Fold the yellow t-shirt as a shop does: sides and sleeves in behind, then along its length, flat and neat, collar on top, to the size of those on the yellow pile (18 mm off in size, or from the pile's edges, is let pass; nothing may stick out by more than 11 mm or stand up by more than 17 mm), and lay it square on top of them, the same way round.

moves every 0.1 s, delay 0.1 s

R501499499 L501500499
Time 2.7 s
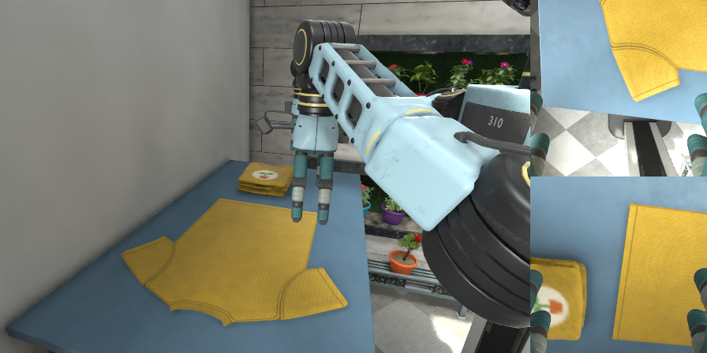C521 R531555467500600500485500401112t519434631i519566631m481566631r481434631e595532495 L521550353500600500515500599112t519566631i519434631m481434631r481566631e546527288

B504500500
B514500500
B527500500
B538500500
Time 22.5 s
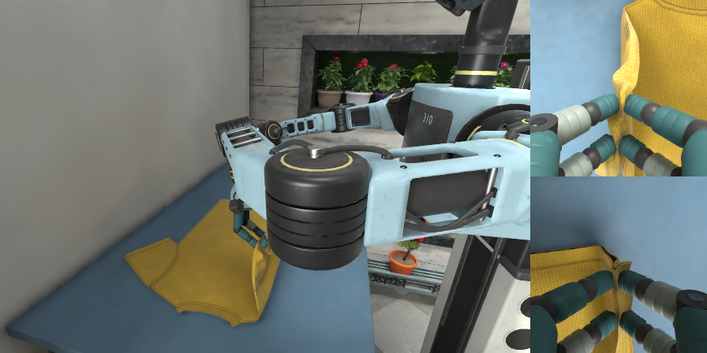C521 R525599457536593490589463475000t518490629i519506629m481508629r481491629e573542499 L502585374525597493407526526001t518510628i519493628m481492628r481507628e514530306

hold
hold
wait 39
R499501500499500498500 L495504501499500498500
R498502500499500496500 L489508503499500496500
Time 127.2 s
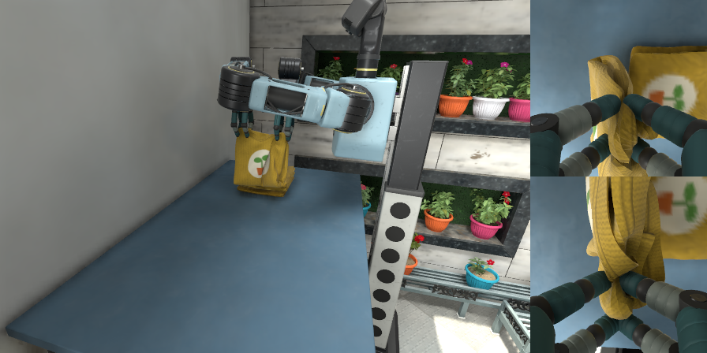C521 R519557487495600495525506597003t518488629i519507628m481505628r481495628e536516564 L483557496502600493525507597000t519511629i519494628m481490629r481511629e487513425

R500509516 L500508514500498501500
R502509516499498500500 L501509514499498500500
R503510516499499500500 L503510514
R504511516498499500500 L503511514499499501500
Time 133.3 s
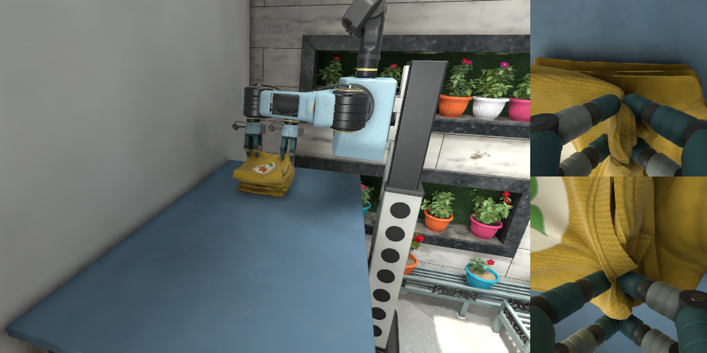C521 R527588526493599485520516597003t518488629i519506628m481505628r481495628e572534599 L492588534500599484521516596000t518511629i519494628m481490629r481511629e499527467

R504511509 L504511509
R503511507 L503511506
R502511504 L502511504
R501511502 L501511502
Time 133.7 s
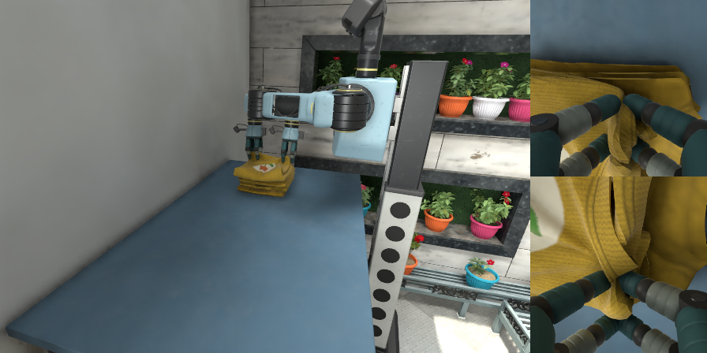C521 R528591529493599485520516597003t518488629i519507628m481505628r481495628e575535600 L492591537500599484521516596000t518511629i519494628m481490629r481511629e502528470

R501512501 L500511500
R500512500 L501512500
R501511499 L501511499
R501508499 L501508499
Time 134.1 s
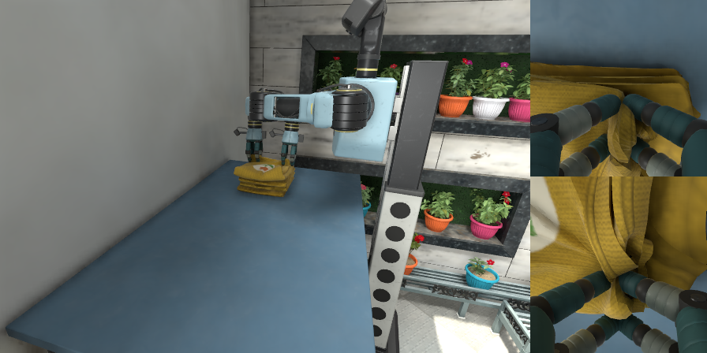C521 R528595529493599485520516597002t518488629i519506628m481505628r481495628e575536600 L493595538500599484521516596000t518511629i519494628m481490629r481511629e503530471

R501506499 L500505499
hold
hold
hold
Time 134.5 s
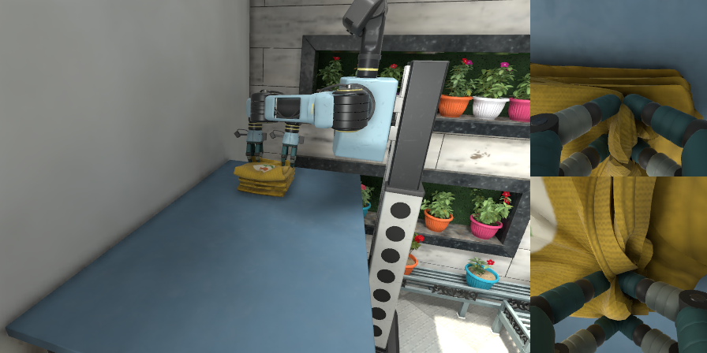C521 R528596529492599486520516597002t518488629i519506627m481505628r481495628e576537600 L493596538500599484521516596000t518511629i519494628m481490629r481511629e503531471

hold
R500499499503500498500 L500497498503500499500
R500493499506500498500 L499492498506500499500
R500489498508501497500 L499488497509500498500
R500486497509501497500 L499485497510500498500
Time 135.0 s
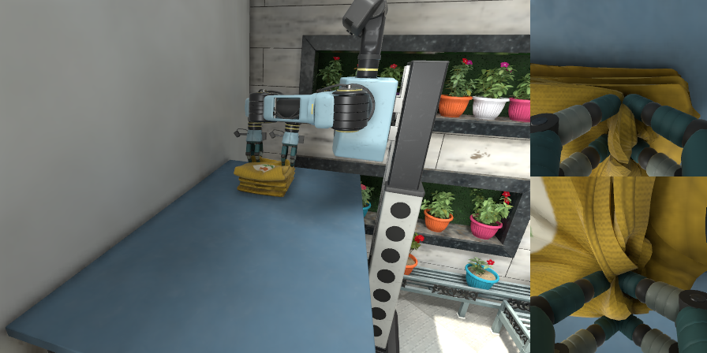C521 R528594529494599490521511597002t518488629i519506628m481505628r481495628e573536599 L492595538501599488521511597000t518511629i519494628m481490629r481511629e500530468

R501486497510501498500 L501485497510500498500
R501487497510500498500 L501486497510500498500
R501490498511500498500 L501489498510499498500
R500493498511500498500 L500492498511499498500
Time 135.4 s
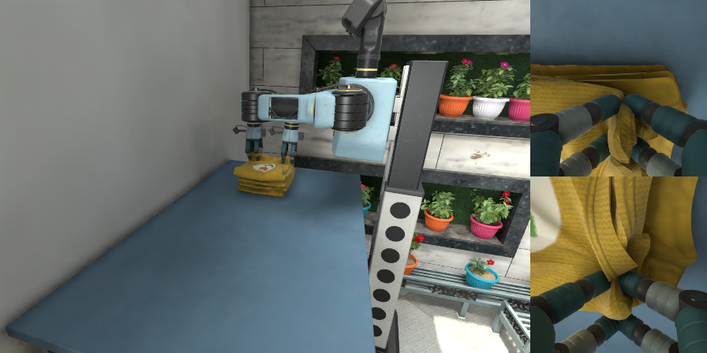C521 R528590529496600500521501598002t518488629i519506628m481505628r481495628e566534596 L492590537502600499521501598000t518511629i519494628m481490629r481511629e496529462

R500496498512501497500 L500495498512499497500r500471482
R500497498512500497500 L501497497512500497500
R500498498513501497500i500475484 L501498497513500497500
R501498498513500497500e476492483 L501498498513500497500
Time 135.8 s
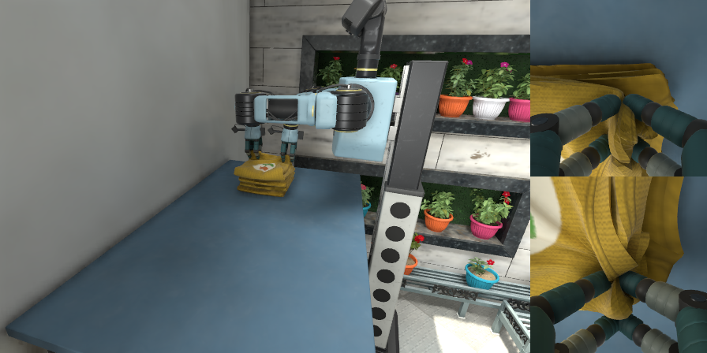C521 R528589529499599513522488597002t518488629i519507628m481505628r481495628e559533592 L492589537505599511521488597000t519511629i519494628m481491629r481511630e492529455

R501498498513500498500e475486480 L500498498513499497500i500524485
R501498498513500498500e476480481 L500498498513499497500
R500499498513500498500e476478479 L500499498513499497500m500528483
R500499498513501497500e477477479 L501499499513500497500
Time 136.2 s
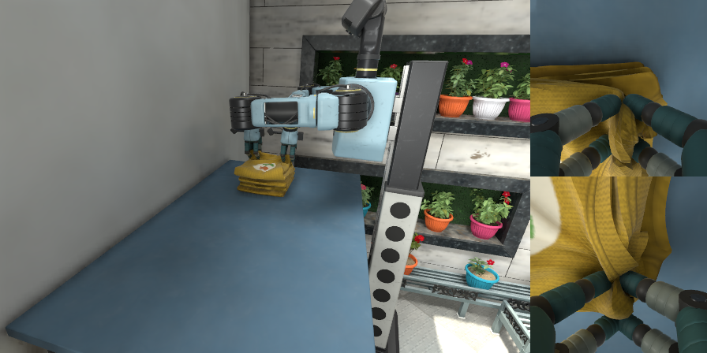C521 R528589529502597526521474594002t518488629i519507628m481505628r481495628e552528586 L492589537508597525519474595000t519511629i519494627m481491629r481511630e489532447

R501499499514501497500e477475475 L501499499513500497500t500482491
R501499500513501498500e480474476 L501499499513500497500
R501499500510500498500 L501500499510500498500i500524485
hold
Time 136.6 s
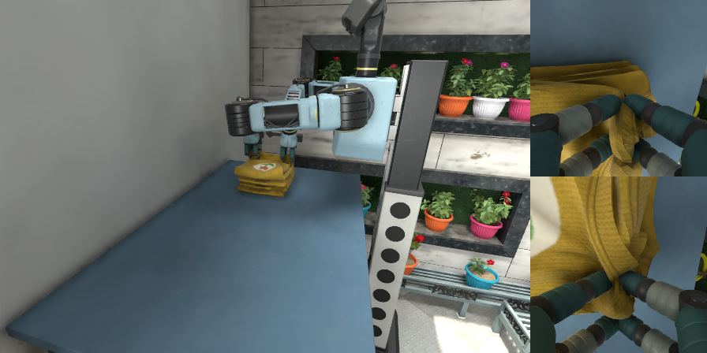C521 R528589529505593538521462590002t518489629i519507628m481505628r481495628e546523581 L493589537511593536518463591000t519511629i519494627m481492629r481512630e488534442

Lr500470481
R501500500i500474483
hold
hold
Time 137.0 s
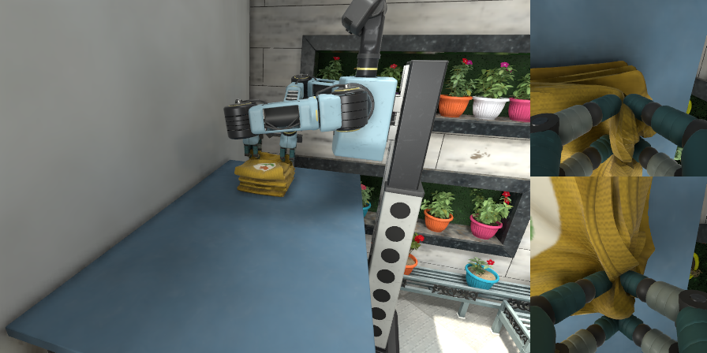C521 R528589529506591541521459589002t518489629i519507628m481505628r481495628e544520578 L493589538512591539518459590000t519511629i519494627m481492629r481512630e488535440

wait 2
R500495496498500501500 L499495495498500500500
R499490492495500501500 L498490492496500501500
R498486488493500502500 L498485488494500501500
R497484486493500502500 L498484487493501502500
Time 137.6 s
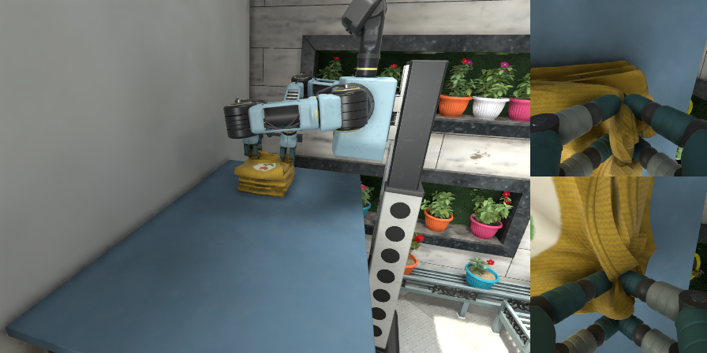C521 R528588528505592539521461590002t518489629i519507628m481505628r481495628e544520579 L492588537511592538518461590000t519511629i519494627m481492629r481512630e488534439

R497483485493500502500 L497483486492501502500
R497483485493500502500 L497483485492501502500
R497483485492500501500 L497483485492501501500
R497483485492501501500 L497483485492500501500
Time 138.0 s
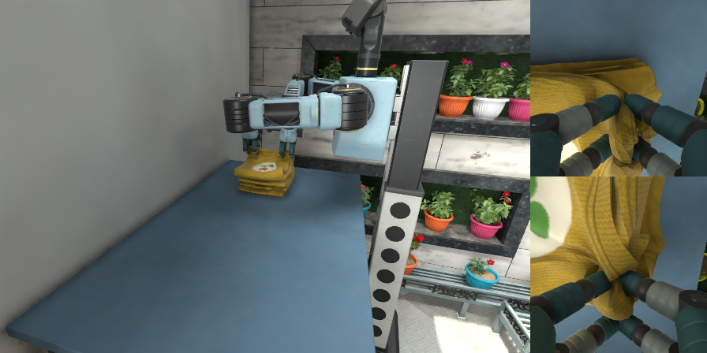C521 R527582523503595531522469593002t518489629i519507628m481505628r481495628e545518579 L491582532509595530520469593000t519511629i519494627m481492629r481512630e487529439

R497483485492501501500 L497482485492500501500
R497482484493500502500 L497482485492500502500
R497482484493500502500 L498482484493501502500
R497482483493500502500 L498481484493501502500
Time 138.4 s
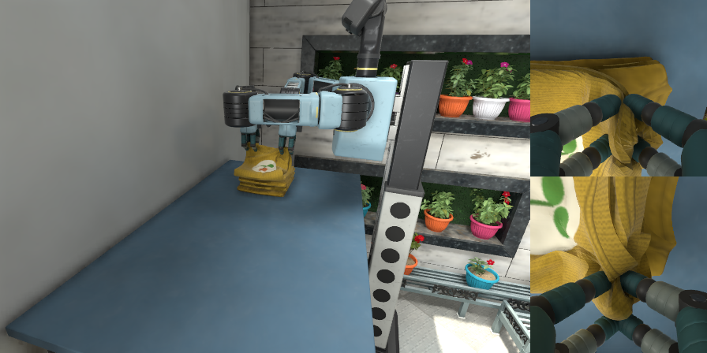C521 R525577519502597523522477595002t518489629i519507628m481505628r481495628e545516579 L490577527508597522520477595000t519511629i519494628m481491629r481512630e487525439

R497481483493500501500 L497481483493501501500
R497481482494500501500 L497480483493501501500
R497480482494500501500 L497480482494501501500
R497480481494500501500 L497480482494501501500
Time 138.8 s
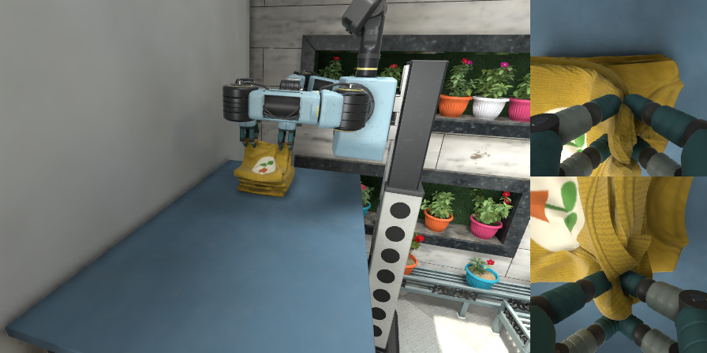C521 R524572513500599516523484596002t518489629i519507628m481505628r481495628e544515577 L488571522507599515521484596000t519511629i519494628m481491629r481512630e487521437

R497480481494500502500 L497480481494500501500
R497480481494500502500 L497480481493500501500
R498481482494500502500 L498481482493500502500
R498482482494500501500t501519490i500474484 L498481482493501501500
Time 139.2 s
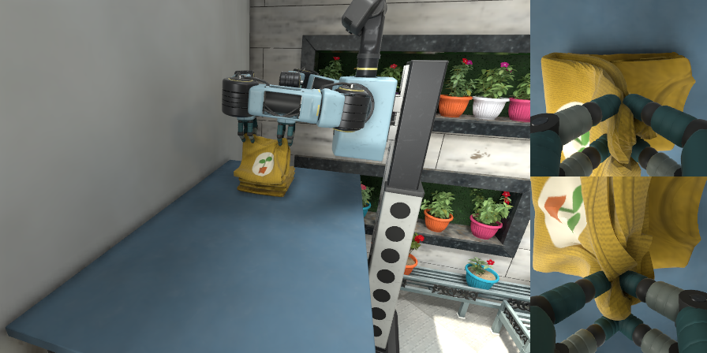C521 R523565508498599510523490597002t518488629i519507628m481505628r481495628e543513575 L487565516505599509522490597000t519511629i519494628m481491629r481511630e487518435

R498483483494500501500 L498482483494501501500i500525484m500528482r500470482
R498484483494500501500 L498484483494501501500
R499484482494500501500 L499485483494501501500
R500485482495500501500 L500485483495501501500
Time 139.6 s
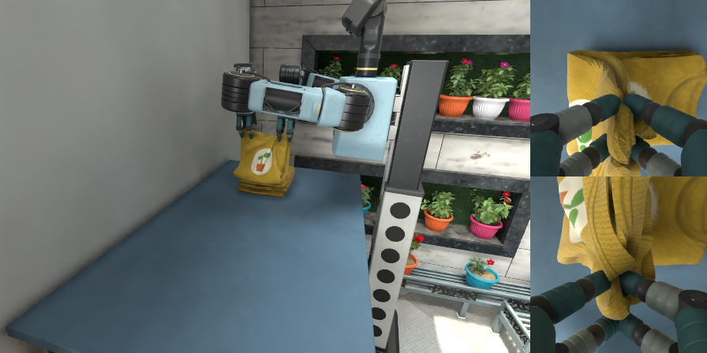C521 R522560502497600504523497597002t519489629i519507628m481505628r481495628e542512573 L486560511504600503523497597000t519511629i519494628m481491629r481511630e487515434

R500486482495501501500 L501486483495501501500
R501487483495501501500 L501486484496500501500
R501489485496501501500 L501489486496500501500
R502491489496500501500 L502491489496500501500
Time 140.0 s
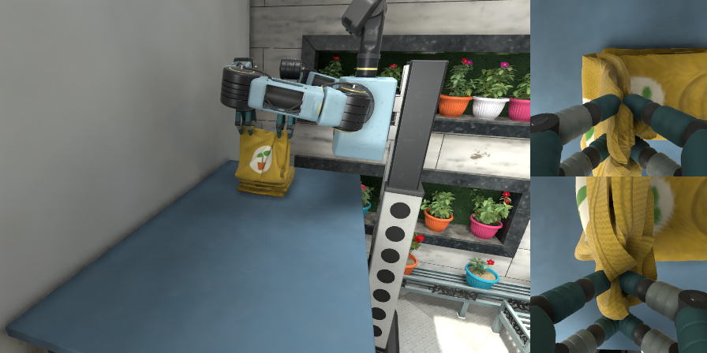C521 R521556497497600499524502597002t519488629i519507628m481505628r481495628e541510570 L486556506503600498523501597000t519511629i519494628m481491629r481511630e487512431

R502496493497500501500 L502496493496501501500
R502501496 L502501497
R502507499 L502507499
R502511500 L502511500
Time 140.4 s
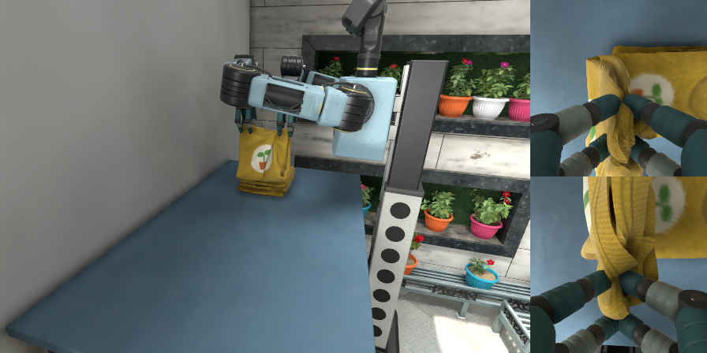C521 R521555494496600496524505597002t519488629i519507628m481505628r481495628e540510570 L486555503502600495524505597000t519510629i519494628m481491629r481511630e487512431

R503514501 L502513501
R503515501 L503514501
R503514503501500500500 L503514503501500500500
R503514506502500500500 L504514506502500499500
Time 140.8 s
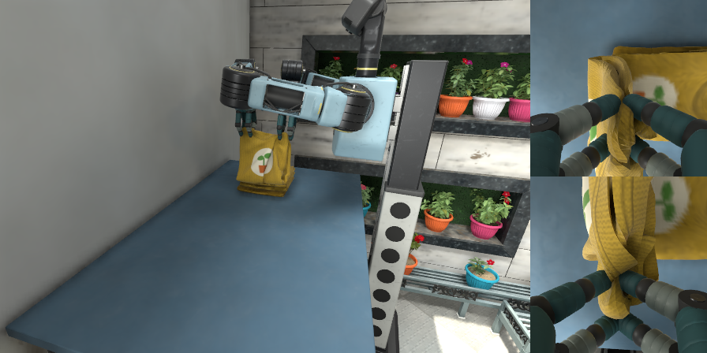C521 R522559495496600496524505597002t519488629i519507628m481505628r481495628e540513571 L486559504502600494524505597000t519510629i519494628m481491629r481511630e487514431

R504514510503500500500 L504514510504500499500
R504514513503500500500 L504514513504500499500
R504514516504500499500 L504514516504500499500
R505514517504500499500 L504514517504500499500
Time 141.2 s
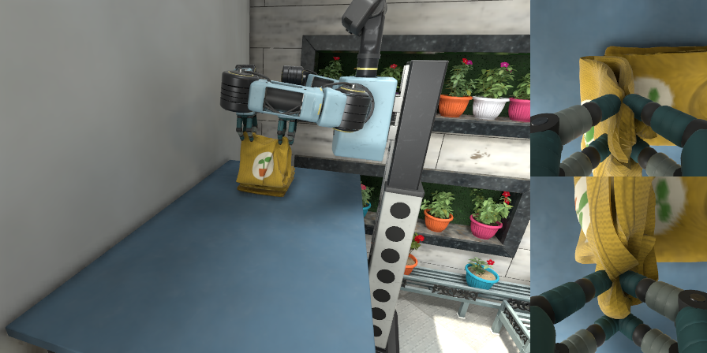C521 R523564498496600499524502597002t519489629i519507628m481505628r481495628e541514573 L487564507503600497524502597000t519510629i519494628m481491629r481511630e487516433

R504513517505500499500 L504514517505499499500
R504514517506501499500 L505514516506499499500
R504514516507501499500 L505514516507500499500
R505515516507501498500 L504514515507500499500
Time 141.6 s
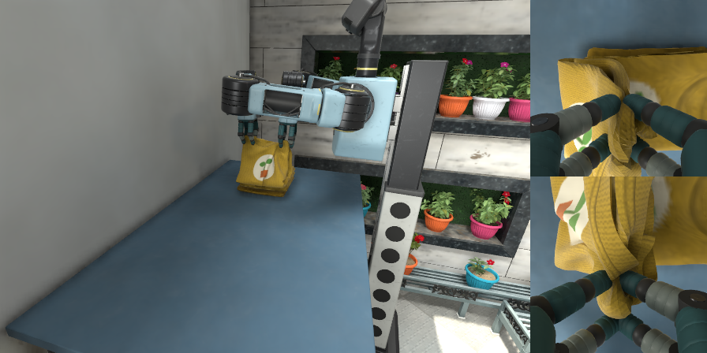C521 R524568503497600504524497597002t519489629i519507628m481505628r481495628e542515575 L488568512505600502523497597000t519511629i519494628m481491629r481511630e487519435

R505515516507500498500 L504515516507500499500
R504515516507500498500 L504515516507500499500
R504515516507500499500 L505515516508500499500
R504515516507500499500 L505515516508500499500
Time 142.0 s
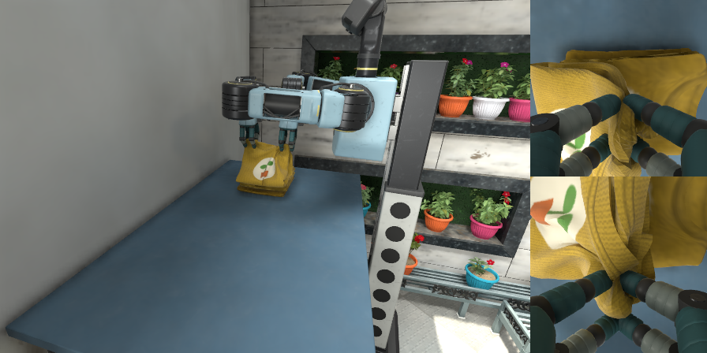C521 R525573508499599511524489596002t519489629i519507628m481505628r481495628e543517576 L489573517506599509523490597000t518511629i519494628m481491629r481511630e487522436

R504515516507500499500 L504514516508499499500
R504514515507500498500 L504514515508499498500
R504513515507500498500i500474483 L503513514507499498500
R503512514508500498500 L503512513507500498500
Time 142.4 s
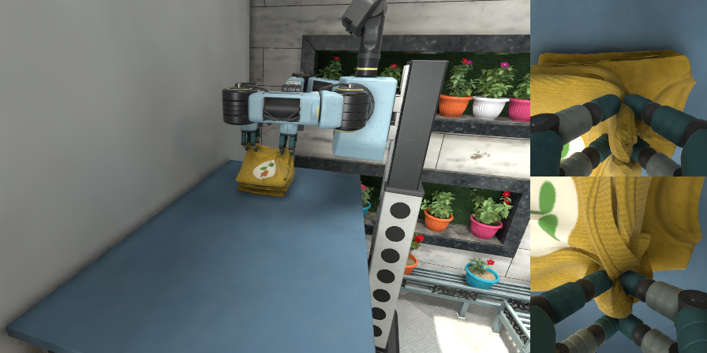C521 R526578513501598518524482595002t519489629i519507628m481505628r481495628e543518577 L491578523507598517523482596000t518511629i519494628m481491629r481511630e487526437

R503512513508501499500 L503512513508500498500
R503511512508501499500 L503511512508500499500
R503511512508501499500 L502511512508500499500
R503511512507500498500 L502511511508500499500
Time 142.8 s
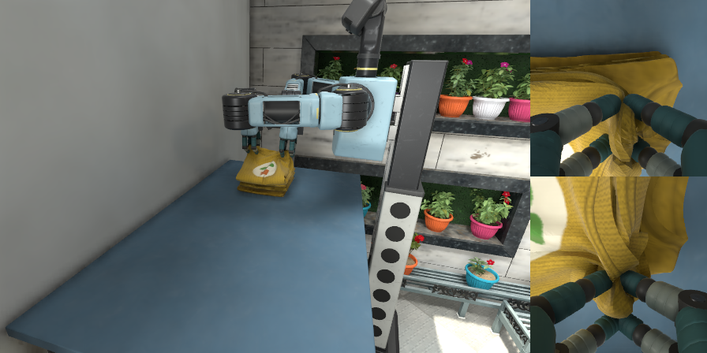C521 R527581518503596526524474593002t519489629i519507628m481505628r481495628e543518576 L491581527510597524522474594000t518511629i519494628m481491629r481511630e487529437

R503511512507500498500 L502510511508500498500
R503511511507500498500 L503510511508499498500r500470481
R503510511508500499500e497499495 L502510511508499498500
R502510510508500499500e496498494 L503510510508499499500e500507498
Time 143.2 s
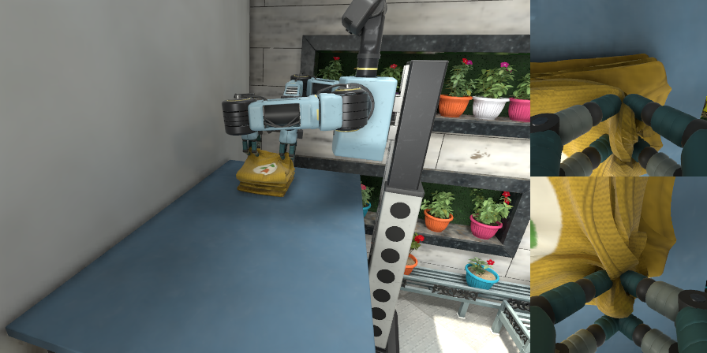C521 R527585522505594533524466591002t519489629i519507629m481505628r481495628e542519576 L492585531511594532521466592000t518511629i519494628m481491629r481511630e487533436

R502509510508500499500e496496492 L502509510508500499500e501509498
R502508509508500498500e496494492 L502508510508500499500e501507498
R502508509508500498500e495492491 L502508509508500498500e501511498
R502508508507500498500e495493490 L502508508507500498500
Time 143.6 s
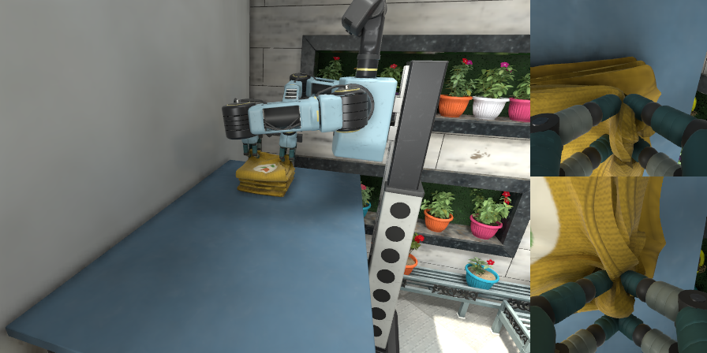C521 R528588525507591541523458588002t519489629i519507629m481505628r481495628e541517573 L492588534513591539520459589000t518511629i519494628m481491629r481512630e487535436

R502505506505501499500t500518491e497493493 L502506506506500499500
Re498496495
R501501502
hold
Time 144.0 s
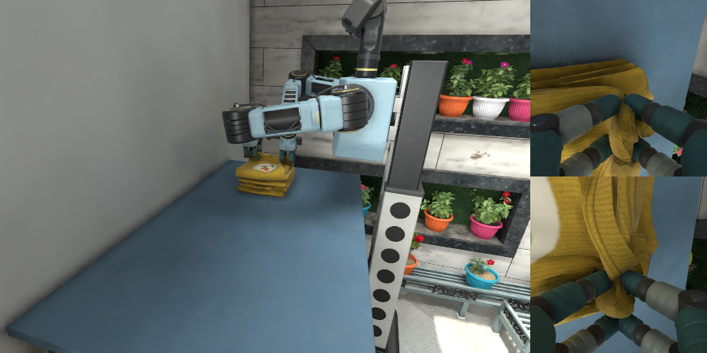C521 R528590527508588546523453585002t519489629i519507629m481505628r481495628e540516572 L493590536514588545520453586000t518511629i519494628m481491629r481512630e487537435

hold
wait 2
R501502499 L501502499
R501505498 L501504498
R501507498 L501507498
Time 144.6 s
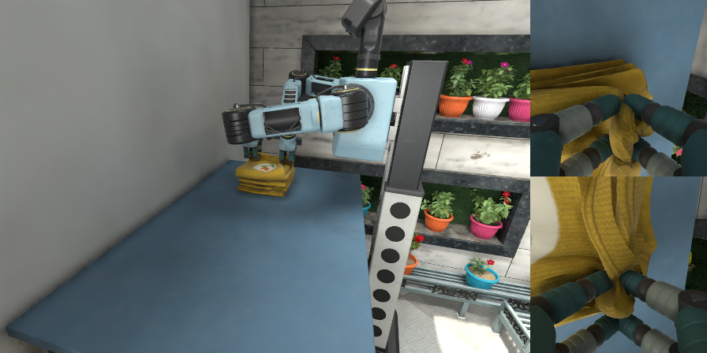C521 R528590527508588546523453585002t519489629i519507629m481505628r481495628e540516571 L493590536514588545520453586000t518511629i519494628m481491629r481512630e488537435

R501507498 L500507498
R501507498 L500507498
R501507498 L500506498
R501506499 L501505499
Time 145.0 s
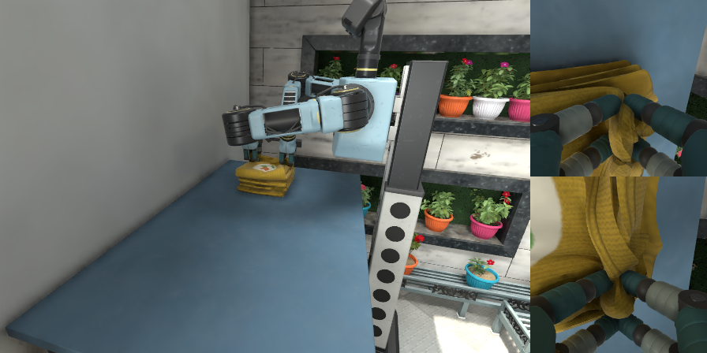C521 R528592527509588546523453585002t519489629i519507629m481505628r481495628e539517571 L492592536514588545520453586000t518511629i519494628m481491629r481512630e488538435

R501505499 L501505499499500500500
R500504500496499501500 L501504500496500501500
R501504500493499502500 L501504500493500502500
R501503501489499503500 L501503501490500502500
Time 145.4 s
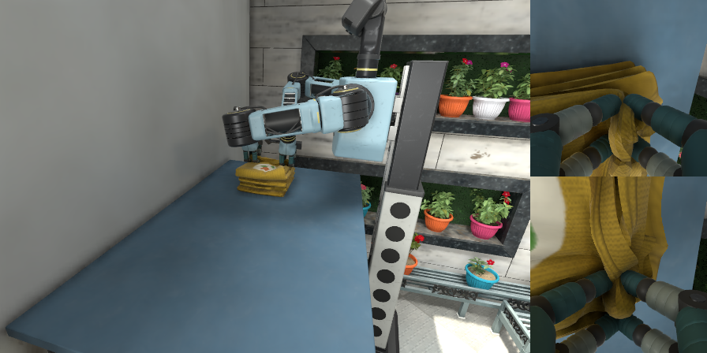C521 R528594526508589545523455586002t519489629i519507629m481505628r481495628e540518572 L492594535514589543520455587000t518511629i519494628m481491629r481512630e488538436

R502503502488500503500 L501503501488500503500
R501503502487500503500 L501502502487500503500
R501503502487500503500 L501502501487501503500
R501503501486499503500 L501502502486501503500
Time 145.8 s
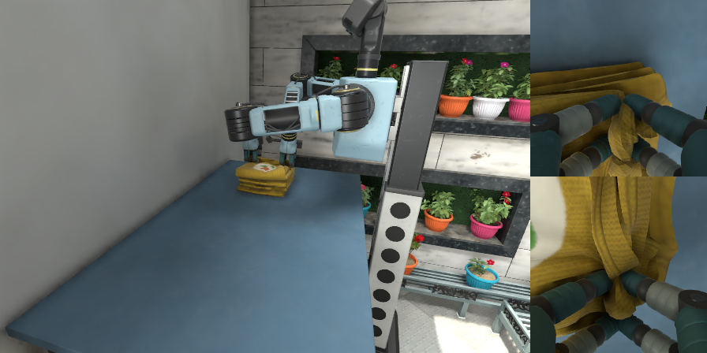C521 R528594527504594534524466591002t519489629i519507629m481505628r481495628e545518579 L493595536511594532521466592000t518511629i519494628m481491629r481512630e489536443

R501503502486499503500 L501502502486501504500
R501502502485499503500 L501502502485500504500
R501502503485499503500 L501502502485500504500
R501501503485499503500 L501502503485500504500
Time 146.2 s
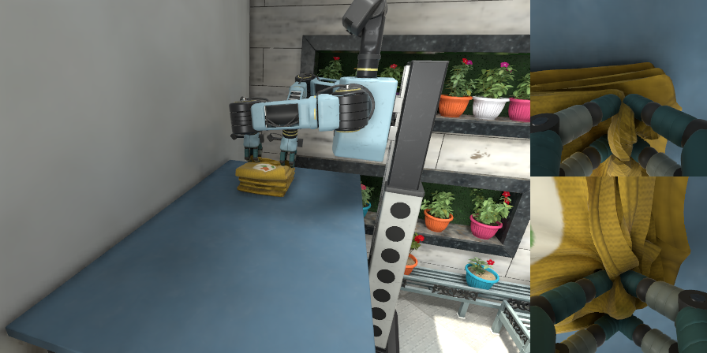C521 R528595527501598520524481595002t519489629i519507629m481505628r481495628e552519587 L493595536508598518523481596000t518511629i519494628m481491629r481511630e491533451

R501502502485499503500 L502502503486501504500
R501501502489500502500 L501502502489501503500
hold
hold
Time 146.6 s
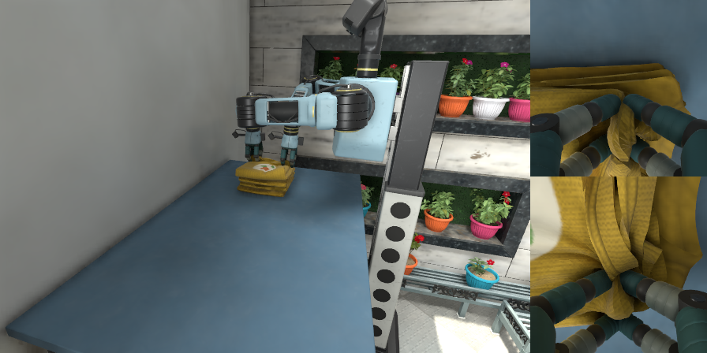C521 R529595528497600506524495597002t519489629i519507628m481505628r481495628e559521592 L493595537505600504524495597000t518511629i519494628m481491629r481511630e494531459

hold
L500502498500500501500
hold
hold
